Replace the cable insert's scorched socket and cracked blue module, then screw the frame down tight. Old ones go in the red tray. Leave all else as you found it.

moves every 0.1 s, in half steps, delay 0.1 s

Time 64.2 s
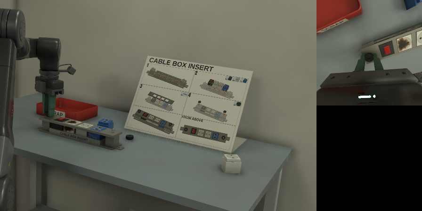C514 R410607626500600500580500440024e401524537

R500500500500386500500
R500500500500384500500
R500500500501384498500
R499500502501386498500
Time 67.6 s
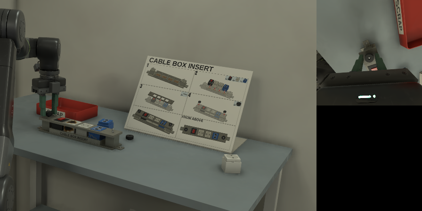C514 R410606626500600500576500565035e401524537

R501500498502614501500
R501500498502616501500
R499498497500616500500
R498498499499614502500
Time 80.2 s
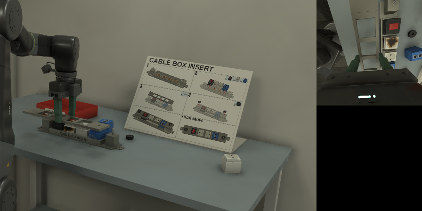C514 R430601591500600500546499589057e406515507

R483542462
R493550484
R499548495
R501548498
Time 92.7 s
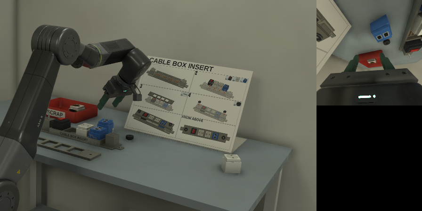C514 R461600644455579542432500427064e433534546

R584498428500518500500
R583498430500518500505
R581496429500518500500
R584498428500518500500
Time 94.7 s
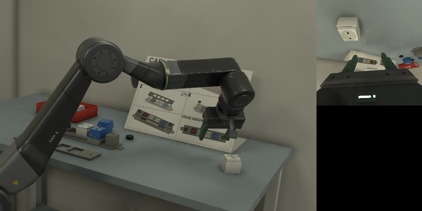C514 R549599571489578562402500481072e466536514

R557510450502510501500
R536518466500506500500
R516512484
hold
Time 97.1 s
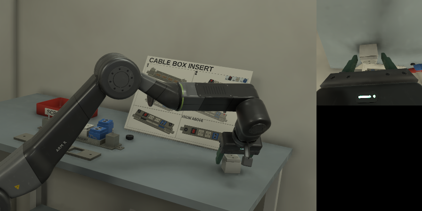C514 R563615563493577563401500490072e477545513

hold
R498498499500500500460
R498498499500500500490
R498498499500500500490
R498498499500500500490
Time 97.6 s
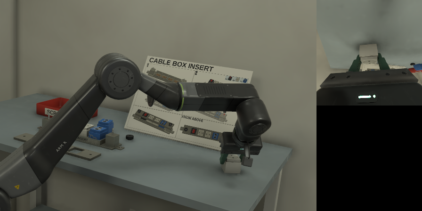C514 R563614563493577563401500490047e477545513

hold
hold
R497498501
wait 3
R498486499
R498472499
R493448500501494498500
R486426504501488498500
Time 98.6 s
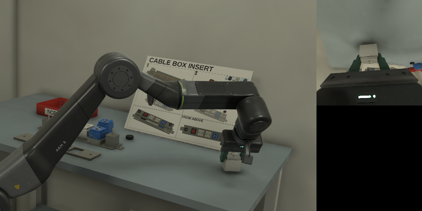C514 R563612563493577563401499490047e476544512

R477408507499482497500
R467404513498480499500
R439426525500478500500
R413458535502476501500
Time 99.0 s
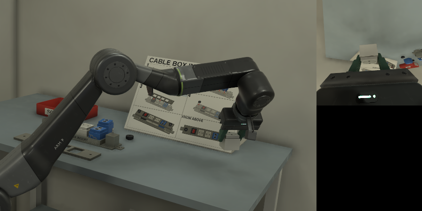C514 R559594565487578561402501478047e474542513

R395482541500478500500
R391494543500478500500
R391498543500480500500
R394500542499480502500
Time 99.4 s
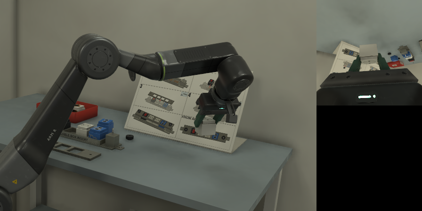C514 R538589573477578559407501463047e461533514

R392498541499478502500
R392498541499478502500
R392498541500480500500
R393498540500480500500
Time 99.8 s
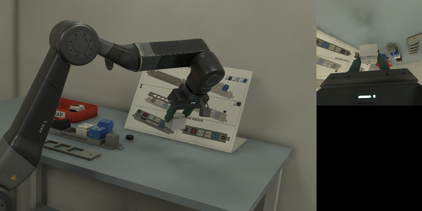C514 R516589582468578554414500449047e448527516

R393498540499478502500
R395498541499478502500
R394498542499480502500
R393496540500480500500
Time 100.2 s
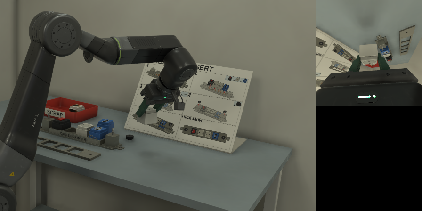C514 R496589590461578549422500438047e437522517

R393496540500480500500
R395498541502480501500
R395498541502480501500
R395498541500480500500
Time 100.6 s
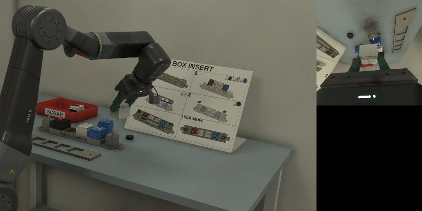C514 R470589600453578541433499426047e428520517

R393498540500480500500
R396498539502480501500
R396498539502480501500
R403504536502480501500
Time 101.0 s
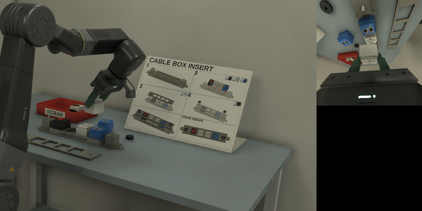C514 R448589608447578534445500416047e421519518

R429524526502486501500
R464546514
R489556503501498503500
R497554498
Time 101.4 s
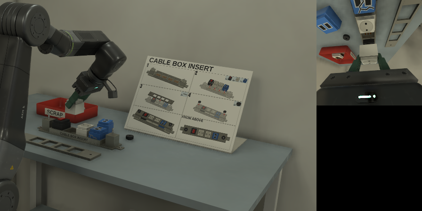C514 R432594614444578529454500411047e418519522

R499550497500500500500
R499542497
R501526498
hold
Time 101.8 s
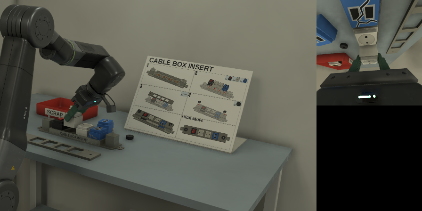C514 R432606615443577529454499411047e420521525

hold
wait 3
R501498494
hold
hold
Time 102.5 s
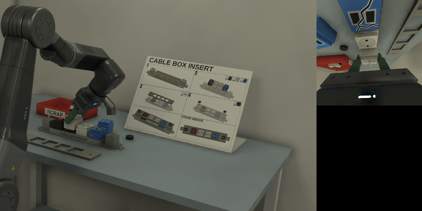C514 R432607614443577529454500411047e420521526

hold
R498500499
R498504499
R500508500
R501510498
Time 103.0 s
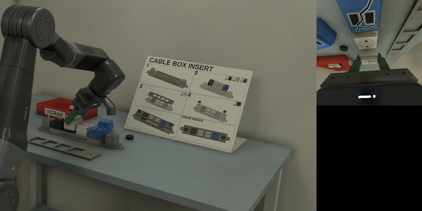C514 R432607614443577529454500411047e420521526

R499510497
R499510497
R499510497
R501510498
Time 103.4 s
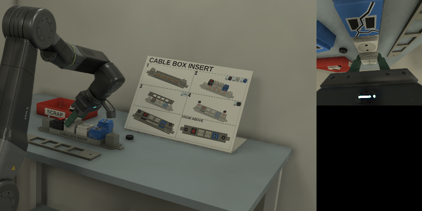C514 R432610614443577529454500411047e420521527

R501510498
R499510497
R499510497
hold
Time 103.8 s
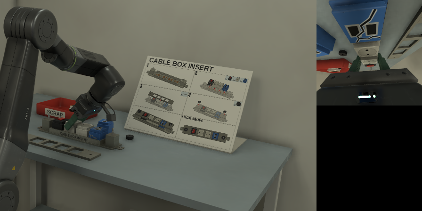C514 R432612614443577529454500411047e421522528

hold
hold
R499500497500500500519
hold
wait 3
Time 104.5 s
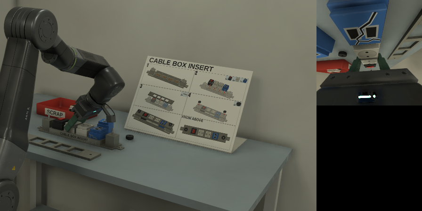C514 R432613614443577529454500411048e421522528

hold
hold
hold
R500458500
R505424496
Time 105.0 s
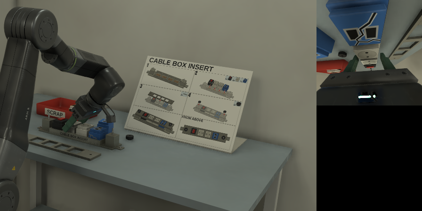C514 R432613614443577529454499411066e421522528

R527428481501500498500
R553454469499500497500
R572472461
R577484459499500497503
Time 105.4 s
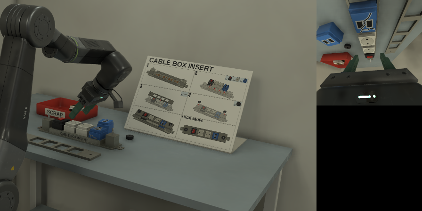C514 R440599610444578529454500411066e420520523

R574492460
R566498462499500497500
R549506471
R532514481
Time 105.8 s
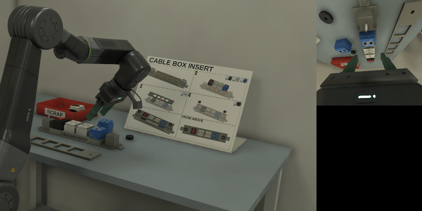C514 R455598602446579529454501411069e425521521

R515512490
hold
hold
hold
hold
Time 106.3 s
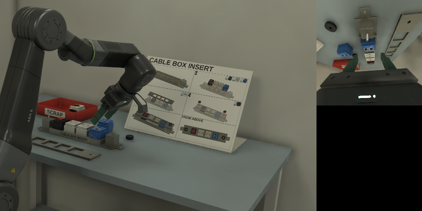C514 R458600601446579528454500411069e428521522

R495520501
R489540503
R488550505
R489544503
R492532502
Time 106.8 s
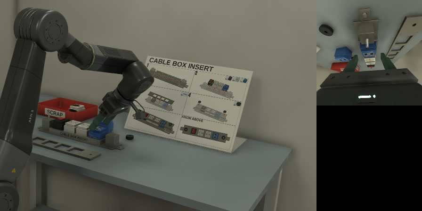C514 R456607602446579528454500411069e428522524

R495522501
hold
R498502499
hold
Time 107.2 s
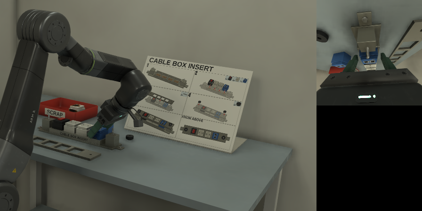C514 R455613603446579528454500411069e429523526

R499498497500500500460
R499498497500500500460
R499498497500500500460
R499500497500500500460
R499500497500500500460
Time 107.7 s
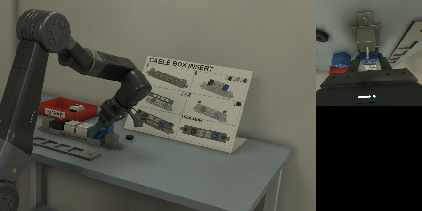C514 R455613602446579528454500411047e429523526

R498500499500500500490
R498500499500500500490
R498500499500500500490
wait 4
R499468497
R499438497
R499422497
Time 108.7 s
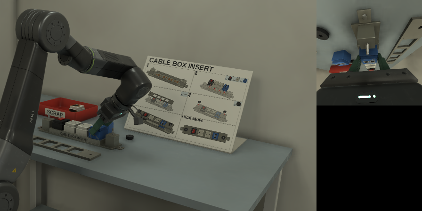C514 R455609602446579528454500411047e429523525

R495428504
R480444530500504500500
R460462560500510500500
R447480583500512500500
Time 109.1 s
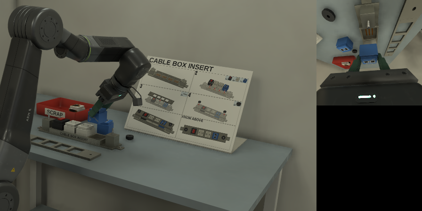C514 R453595607447579529452500412047e425521522

R442492591502512501500
R443500594502512501500
R442500591502512501500
R442498591502512501500
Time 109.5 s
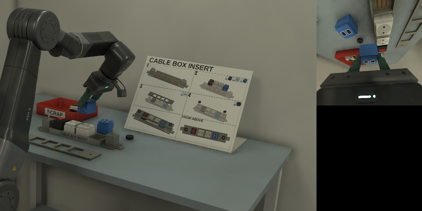C514 R441594626449579533445500417047e422523529

R442498591503512499500
R443500594501514498500
R443498594500514500500
R444498592502512501500
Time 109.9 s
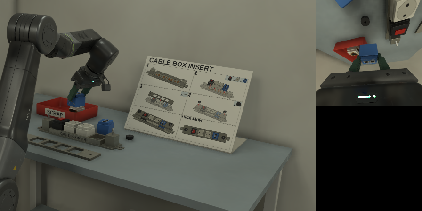C514 R428594647453580538437500422047e419526539

R442498591502512501500
R442500591503512499500
R442500591503512499500
R445500591502512501500
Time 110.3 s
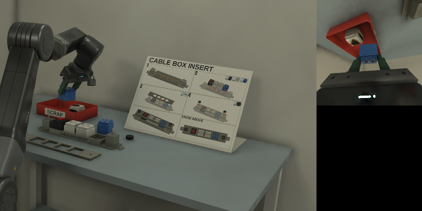C514 R415594667456580542431500428047e414533551

R449502584502512501500
R460510565
R471516541502504501500
R487512518
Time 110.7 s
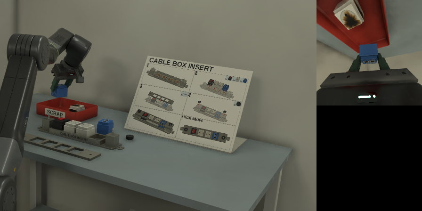C514 R405596683459579545426500432047e410542564

hold
hold
hold
R498522499
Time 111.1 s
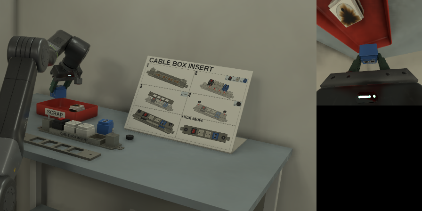C514 R404597684459579546426500433047e409544566

R498546499
R500560500
R502558497
R502546497
